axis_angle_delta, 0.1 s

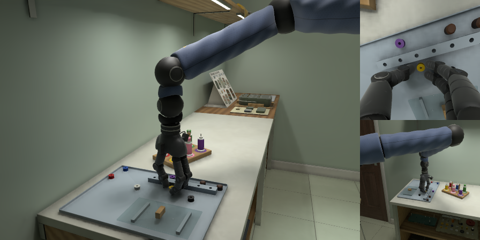R 726 -413 26, 2 -1 -100, -94 35 -2, 22, tips 0 -23 177, 15 21 178, -15 22 178. Base. Camera 408 299 450, 36 -90 -26, -93 -37 -1

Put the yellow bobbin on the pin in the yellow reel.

position: 0.0 0.0 -0.1; gripper: 1.6; thumb: 0.0 0.4 0.0; index: 0.0 -0.4 0.1; middle: 0.0 -0.4 0.0
